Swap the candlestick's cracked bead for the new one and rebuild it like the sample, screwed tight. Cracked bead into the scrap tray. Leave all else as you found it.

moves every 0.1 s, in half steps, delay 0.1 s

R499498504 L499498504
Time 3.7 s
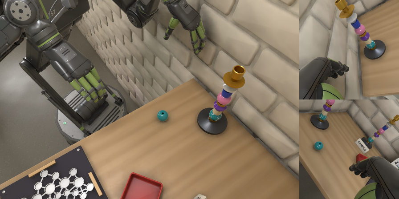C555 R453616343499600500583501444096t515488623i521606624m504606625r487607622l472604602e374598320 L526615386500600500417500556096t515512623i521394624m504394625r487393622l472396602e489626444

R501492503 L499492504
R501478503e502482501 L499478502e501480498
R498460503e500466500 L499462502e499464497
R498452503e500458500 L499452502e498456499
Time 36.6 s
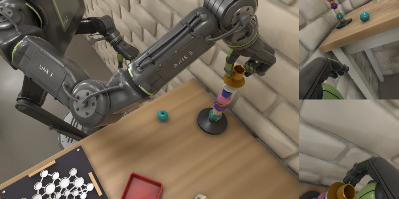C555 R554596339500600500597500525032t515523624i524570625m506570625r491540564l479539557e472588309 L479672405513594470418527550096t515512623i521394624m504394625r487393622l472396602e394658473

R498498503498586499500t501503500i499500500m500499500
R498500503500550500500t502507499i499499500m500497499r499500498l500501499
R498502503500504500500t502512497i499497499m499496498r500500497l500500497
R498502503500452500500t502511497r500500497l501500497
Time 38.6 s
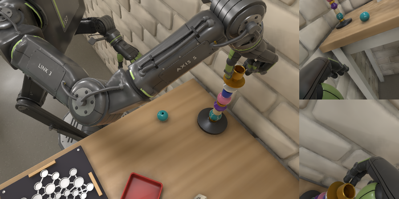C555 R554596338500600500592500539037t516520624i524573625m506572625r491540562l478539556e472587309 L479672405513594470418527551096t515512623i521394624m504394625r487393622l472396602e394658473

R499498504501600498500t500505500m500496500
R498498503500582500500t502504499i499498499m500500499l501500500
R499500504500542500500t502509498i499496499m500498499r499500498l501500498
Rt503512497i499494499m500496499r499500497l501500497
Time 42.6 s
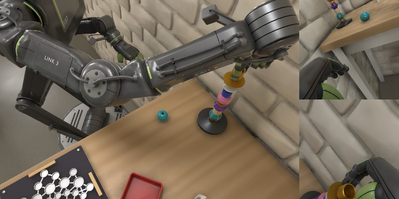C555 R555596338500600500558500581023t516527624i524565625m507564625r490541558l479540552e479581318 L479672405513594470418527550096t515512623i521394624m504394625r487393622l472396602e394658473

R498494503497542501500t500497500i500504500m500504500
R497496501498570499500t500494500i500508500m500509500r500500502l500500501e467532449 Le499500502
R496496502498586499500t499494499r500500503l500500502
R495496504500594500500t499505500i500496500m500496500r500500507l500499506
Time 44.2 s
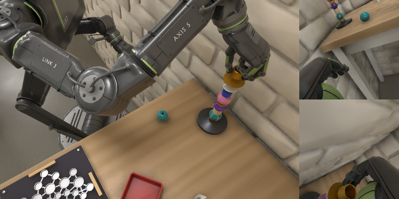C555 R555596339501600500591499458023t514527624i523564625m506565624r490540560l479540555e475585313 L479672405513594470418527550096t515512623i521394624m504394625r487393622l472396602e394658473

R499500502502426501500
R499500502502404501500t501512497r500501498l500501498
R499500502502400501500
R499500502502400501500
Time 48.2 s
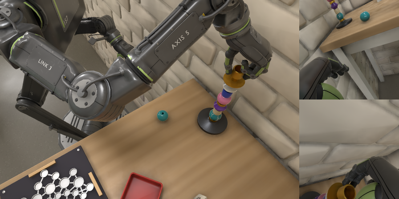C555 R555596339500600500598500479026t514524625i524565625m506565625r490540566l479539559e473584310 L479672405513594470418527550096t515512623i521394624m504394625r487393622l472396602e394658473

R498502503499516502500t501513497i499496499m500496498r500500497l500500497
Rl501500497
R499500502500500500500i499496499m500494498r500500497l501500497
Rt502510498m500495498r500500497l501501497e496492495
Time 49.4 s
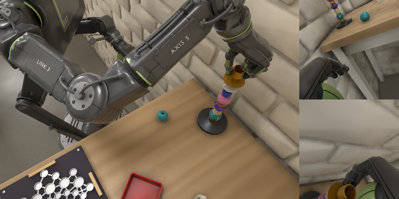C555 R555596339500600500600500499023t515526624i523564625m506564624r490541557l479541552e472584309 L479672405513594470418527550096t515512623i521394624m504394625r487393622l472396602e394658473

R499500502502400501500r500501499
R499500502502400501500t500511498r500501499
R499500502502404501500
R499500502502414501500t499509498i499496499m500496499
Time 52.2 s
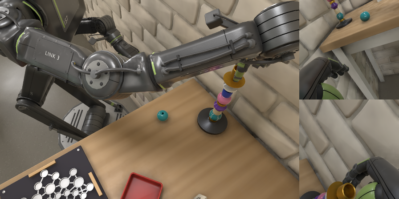C555 R555596338500600500549500587025t515526624i523567625m506565624r490541557l479541552e479579319 L479672405513594470418527550096t515512623i521394624m504394625r487393622l472396602e394658473

R496496502500566500500t500497499i500505500m500505500
R496496502498584499500m500504500
R496496502498594499500t501500500i501500500m501502501r500500502l500499502
R498496503498598499500t501503501i501491501m501498502r499500508l500498507
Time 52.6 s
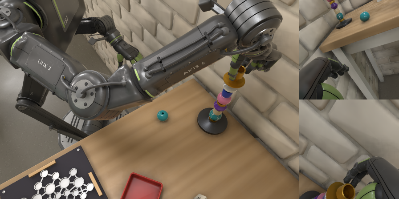C555 R555596338500600499585500552033t514523623i523571625m506570624r491540558l478541553e473583310 L479672405513594470418527550096t515512623i521394624m504394625r487393622l472396602e394658473

R499498504500600500500t500509501i500491500m500495501
R499498504501602498500t500504500i500500499m500499500r500501504
R499498504499600497500t501509498i499500499m500498499r500501498l501501499
R501498503498574499500t503512497i499498499m500497499r500500497l501501497
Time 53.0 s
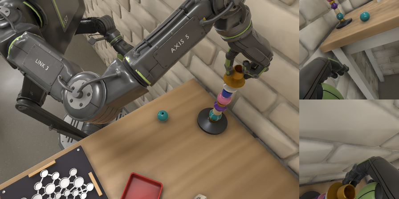C555 R555596339500600500598500480027t514525625i524566625m506567625r490540566l478539559e472583308 L479672405513594470418527550096t515512623i521394624m504394625r487393622l472396602e394658473

R501500503500534500500t502511497r500500497
Rt502510498i500495499m500496499r500500497l501500498
Ri500494499r500500497l501500498
R499500502499500502500t503510498r500500497l500500498
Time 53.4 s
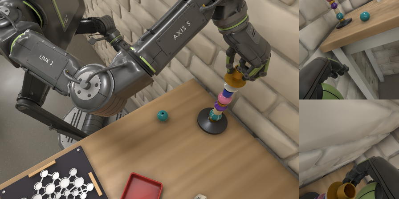C555 R555596338501600500590499457023t513528624i524566625m506565624r490540562l479540556e474582312 L479672405513594470418527551096t515512623i521394624m504394625r487393622l472396602e394658473

Ri499496499r500500497l500500498
Rt503511497l500500498
R499500504502474501500r500501498l500501498
R499502504501432503500e477508473
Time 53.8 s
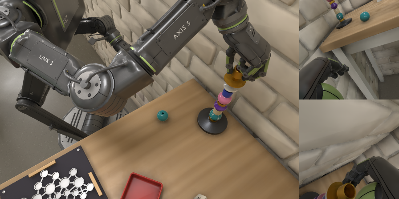C555 R555596339501600500591499459023t513527624i524566625m506565624r490540558l479540553e474582312 L479672405513594470418527550096t515512623i521394624m504394625r487393622l472396602e394658473

R499502502501406503500
R499500502502400501500t502511498i499495499r500501499l500501499
R499500504502398501500
R501500506502398501500
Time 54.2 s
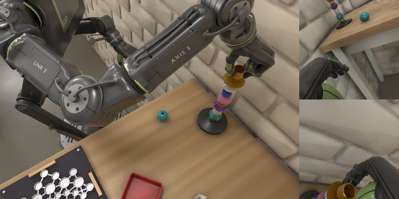C555 R554596338500600499597500525023t515528624i523566625m506565624r490542557l478541552e470584307 L479672405513594470418527551096t515512623i521394624m504394625r487393622l472396602e394658473

R501500506502404501500r499501499
R499500504502410501500
R498500506502424501500t500507498i500497499m500499500r500501499
R498496506503456499500t500501500i500499500m500499500r501500500
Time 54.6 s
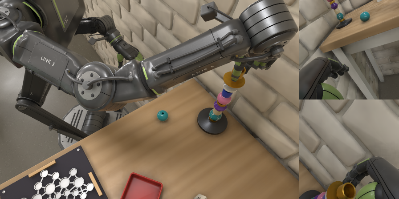C555 R555596338500600499559500581023t515527624i523566625m506564624r490542556l478542551e476581314 L479672405513594470418527550096t515512623i521394624m504394625r487393622l472396602e394658473

R497494505502494501500t500498500i500502500m500502500
R496496502500538500500t500497500i500504500m500504500r500499501
R496496502498568499500t500494500i500507500m500508500r500499501l500500501e463526444
R496496502498584499500i500505500r500499504l501498503
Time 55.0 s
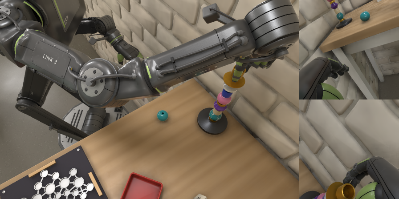C555 R555596338500600500565500576030t514523624i523569625m506567624r491542557l478542551e477580315 L479672405513594470418527550096t515512623i521394624m504394625r487393622l472396602e394658473

R497496505500594500500t501503500i500498500m500499501r500499509l501497507
R498496506501598498500t500507500i500490500m500493501l501498507
R499496504499600497500m500494501
R501498503498600499500t500502500i500495500m500495500
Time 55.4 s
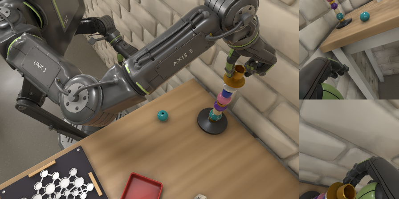C555 R555596339500600500599500516027t514525625i523566625m506567625r491541565l479539559e470583307 L479672405513594470418527550096t515512623i521394624m504394625r487393622l472396602e394658473

R501498503500600500500t502504499i500500499m500499499
R499498504500572500500t503509498i500499499m500498499r499500499l500500499
R499500504t503514497i499497499m500497498r499500497l500500497
R499500502500476500500i499496499m500496498l501500497
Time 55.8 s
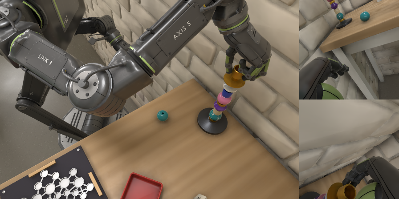C555 R555596339500600500591500458025t514525624i524565625m506565625r490541565l479539559e474581311 L479672405513594470418527550096t515512623i521394624m504394625r487393622l472396602e394658473

R499502502501430503500i499495499m500495498r500500497
R499502502501406503500r500500497l501501497e477510473 Le502500501
R499500502502400501500i500496499
R499500502502400501500r500500497l500500498
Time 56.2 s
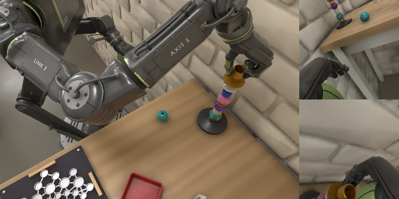C555 R555596339500600499600500509023t515526624i523565625m506564624r490540561l479539555e471582307 L479672405513594470418527551096t515512623i521394624m504394625r487393622l472396602e394658473

R501500503502400501500t500512497r500501497l500500498
R499500504502404501500
R499500504502410501500
R498500503503426499500t499507498i499497499m500498499r500500499
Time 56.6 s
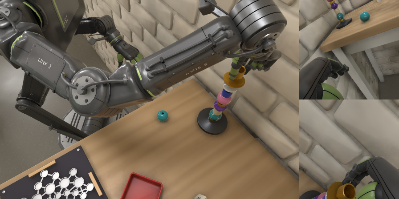C555 R555596338500600499575501566023t516526624i524565625m506564624r490541558l479540553e474582311 L479672405513594470418527550096t515512623i521394624m504394625r487393622l472396602e394658473

R498496503503460499500t500501500i500499500m500499500r500500501
R498494503500498500500t500498500i500502500m500502500l500500501
R499494502499538502500t500496500i500504500m500504500
R497496501499566502500t499494500i500507500m500508500r500500501l500500501
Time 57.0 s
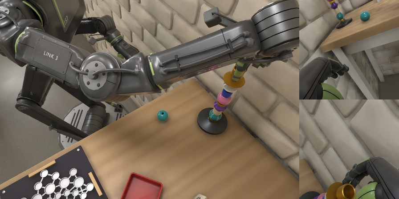C555 R555596338500600500555500583027t516524625i524566625m507565624r490541559l479540553e478578317 L479672405513594470418527550096t515512623i521394624m504394625r487393622l472396602e394658473

R496496502498584499500m500507501r500499503l500500502e462518448
R497496505498594499500t499504500i500499500m500499501r500499507l500499506
R497496505501598498500t499508500i500492501
R499498504501600498500i500491500m500495500
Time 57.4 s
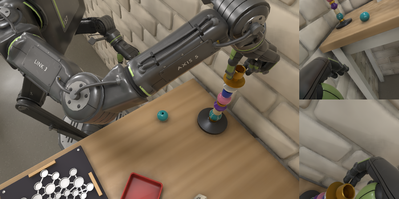C555 R555596338500600499594501534033t515522625i524570625m507570625r490540564l478539558e471582308 L479672405513594470418527551096t515512623i521394624m504394625r487393622l472396602e394658473

R499498504498600499500t500506500i500495500m500495500
R499498504498600499500t501503500m500499500
R501498503498572499500t502507498i499497499m500499499r500500499l501500499
R501500503500530500500t503512497i499495499m500498499r500500497l501501497
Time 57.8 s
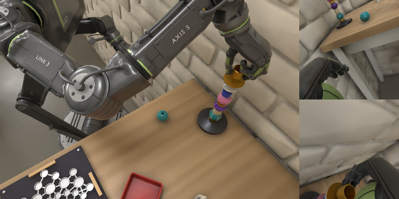C555 R555596338500600500595500470025t514525625i524565626m507565625r490540566l478539560e473580309 L479672405513594470418527551096t515512623i521394624m504394625r487393622l472396602e394658473

Rt503514496i499495498m500496498
Rt503513497r500500497l501500497
R499500502r500500497l500500498
Ri499494499r500500497l500500498
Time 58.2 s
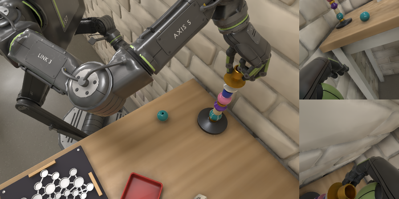C555 R555596338500600500591500458023t514526624i524564625m507565624r490540563l479539556e474580311 L479672405513594470418527551096t515512623i521394624m504394625r487393622l472396602e394658473

Rt502512497r500500497l500501498
R499500502500470500500
R501500503501430503500r500501497l500501498e476510472
R499500502501406503500
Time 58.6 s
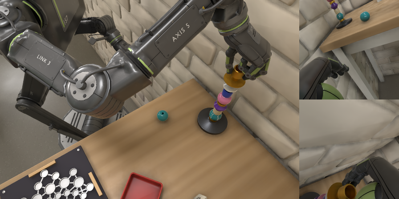C555 R555596339500600499596499472023t515526624i524564625m507564624r490540559l479540554e473581310 L479672405513594470418527550096t515512623i521394624m504394625r487393622l472396602e394658473

R499500502502398501500
R501500503502398501500r500501498l500501498
R501500503502398501500
R501500503502404501500
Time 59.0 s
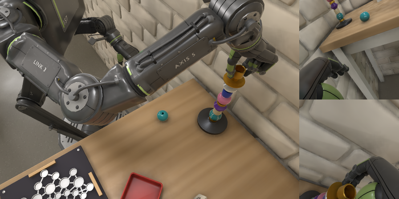C555 R555596339500600499590501544023t516526624i524564626m507564624r490541557l478541551e471583307 L479672405513594470418527550096t515512623i521394624m504394625r487393622l472396602e394658473

R499500502503410502500t499512497m499498500r499502499
R499500502503426502500t499507499i499496499m500499500r500501500
R498496503503458499500t500501500i500499500m500499500r500499500
R498494503501498498500t500498500i500501500m501502500
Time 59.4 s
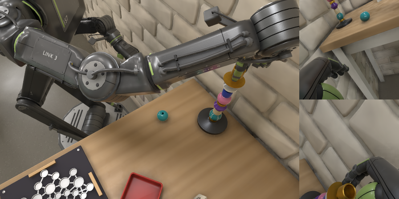C555 R555596338500600500554500584023t516526624i524565626m506564624r490543556l478542551e478578317 L479672405513594470418527550096t515512623i521394624m504394625r487393622l472396602e394658473

R499496502498540499500t500497500i500504500m500504500
R497496501498566499500t499494500i500510500m500508500r500500502l500499501e464524447
R496496502500582500500t499494500r500499504l500499503
R497496505500594500500t499504500i500499500m500499501r500499508l501498508
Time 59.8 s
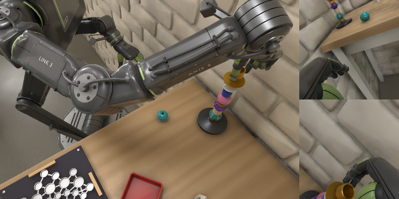C555 R555596338500600499576500565035t516521625i524572626m507570624r490541557l478541551e474581311 L479672405513594470418527550096t515512623i521394624m504394625r487393622l472396602e394658473

R498496506500598500500t499508500i500493500m500492501r500499508l501498508
R498496506499600497500m500494501
R499498504499600497500t500503500i500493500m500495500
R501498503501598498500t501505499i500497499m500500499e521478526
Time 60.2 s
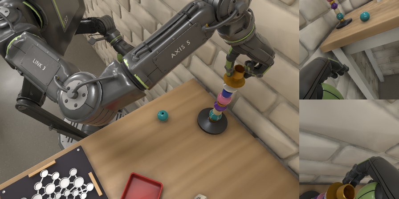C555 R555596338500600499600500497027t514525625i524567626m507565626r490540566l479539560e470581307 L479672405513594470418527550096t515512623i521394624m504394625r487393622l472396602e394658473

R499498504500570500500t502509498i499497499m500498499r500501498l500501498
R499500504t502514496i499497498m499497498r500500497l501500497
R501502503499478502500t502513497i499496499l501500497
R499502502501432503500t503513497i499494498m500494498r500500497l501500497
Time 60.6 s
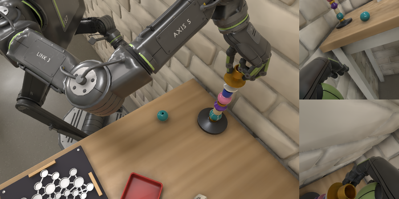C555 R555596339500600500592499461023t513526624i523565625m506564625r491540564l479539558e473579310 L479672405513594470418527550096t515512623i521394624m504394625r487393622l472396602e394658473

R497500501502406501500m500495499r500500497
R499500502502398501500t501513497l500500498
R501500503502398501500i500495499r499500497l500500498
R501500503502400501500
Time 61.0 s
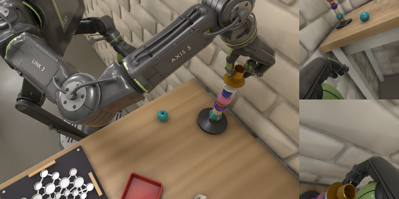C555 R555596338500600499598500518023t516526624i523565625m506563625r491540561l479539555e470582306 L479672405513594470418527551096t515512623i521394624m504394625r487393622l472396602e394658473

R501500503502404501500t499513497r500501497l500501498
R501500503503408502500
R498500503502426501500t499508498i499497499m500498499r500500499
R498498503503460499500t500501500i500499500m500499500r500499501l500499501
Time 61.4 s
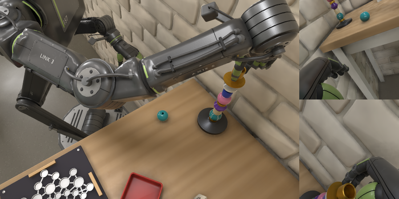C555 R555596338500600499563500577023t516527624i524565625m506563625r490541558l479540553e476580314 L479672405513594470418527550096t515512623i521394624m504394625r487393622l472396602e394658473

R499494502500500500500t500498500i500501500m500502500e498490499
R499494502500542500500t500496500i500504500m500504500e472510459
R497496501500572500500t499493500i500508500m500509500r500500502l500500501
R496496502498588499500i500507500l500500502
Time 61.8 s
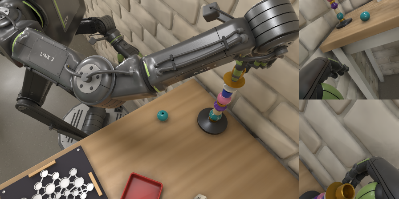C555 R555596338500600500567500574029t516523625i524568625m506566625r490540559l478539553e476578314 L479672405513594470418527550096t515512623i521394624m504394625r487393622l472396602e394658473

R497496505498596499500t499507500i499495500m500496501r500501507l500500506
R497496508501598498500t500508500i499495500m500496501
R498496506501600498500t500508500i500495500m500495500
R499498504499600497500t501502499i500497500m500498499e512478515
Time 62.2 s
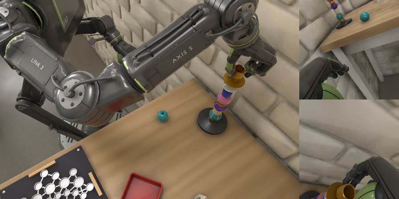C555 R555596338500600500598500522028t514524625i524567625m506567626r491540565l478539559e469580306 L479672405513594470418527550096t515512623i521394624m504394625r487393622l472396602e394658473

R501498506498596499500t501506499m500497499
R501498503500564500500t502511498i499497499m500496499r500500497l501500498
R501498503t502514497i499496499m500495499
R499502502l501501497
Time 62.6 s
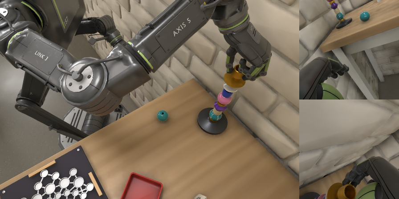C555 R555596339501600500591500458024t514526625i523565625m506564625r491541564l479539558e472576310 L479672405513594470418527550096t515512623i521394624m504394625r487393622l472396602e394659473

Rt502514497i500495499m500494498r499500497
R499500502499500502500t502513497l500500498
Rr500500497l500500498
Rm500495498r500500497l500500498
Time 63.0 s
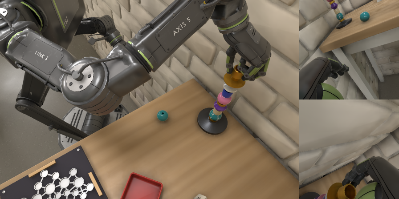C555 R555596339501600500591499458023t514526625i524564625m506564625r490540561l479540556e473576310 L479672405513594470418527551096t515512623i521394624m504394625r487393622l472396602e394659473

R499500502502496501500
R499502502502462501500r500501497l500501498
R499502502501422503500
R499502502501404503500
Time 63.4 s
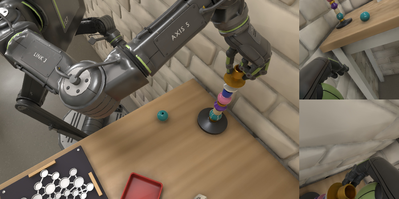C555 R555596339500600500597500476023t514526625i524564625m506564625r490541558l478541553e472577309 L479672405513594470418527550096t515512623i521394624m504394625r487393622l472396602e394659473

R501502503502400501500r500501499l500501498
R501502503502398501500e505508503
R501502503502398501500
R501502503503404502500t500513497r499501499
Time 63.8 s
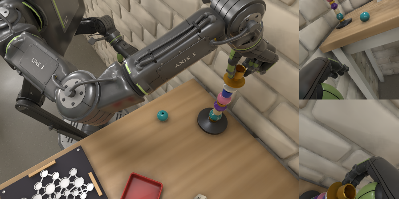C555 R555596339500600499588501547023t516526625i524564625m506563625r490542557l478542551e470580306 L479672405513594470418528550096t515512623i521394624m504394625r487393622l472396602e394658473

R501502503503410502500
R501500503503430499500t499507498i499498499m500498499
R499498502501466498500t499500500i500499500m500500501r501499501
R499496502500508500500t500498500i500502500m500502500
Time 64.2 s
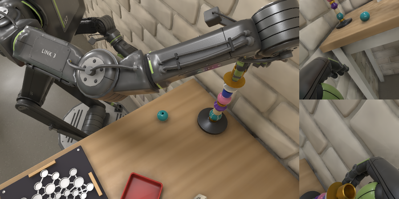C555 R555596338500600500552500585023t516526625i524565625m506563625r490543556l478542551e477577317 L479672405513594470418527550096t515512623i521394624m504394625r487393622l472396602e394658473

R499496502500550500500t500496500i500504500m500504500
R497496501500576500500t499493500i500509500m500509500r500499502l500499501e457522442
R496496502501590498500r499500504l501497503
R496494507501596498500t499508499i500495500m500496500r499499509l501498509
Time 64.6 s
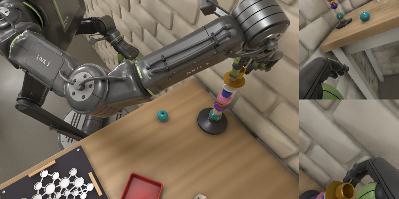C555 R555596338500600499580501560036t516520625i524572625m506570625r491541558l478541551e473579310 L479672405513594470418527551096t515512623i521394624m504394625r487393622l472396602e394658473

R497496508498600499500t500509500m500495500
R498496506498600499500i500494500m500495500l500500505
R501498506501600498500t501500500i500495500m500495500e514478519
R502498504501592498500t501505498i499498499m500499499 Le498496499
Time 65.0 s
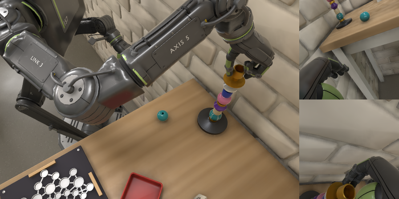C555 R555596338500600500600500490027t514525625i524566626m506566625r490540566l479539560e469578306 L479672405513594470418527551096t515512623i521394624m504394625r487393622l472396602e394658473

R499498504498556499500t502511498i499497499m500498499r500500497l500500498
R498500503500510500500t502515497i499497499m500498499l501500497
R499502502501456503500t502513497i499496499m500496499r500500497
R499502502501418503500i499494498m500495498r500500497l501501497
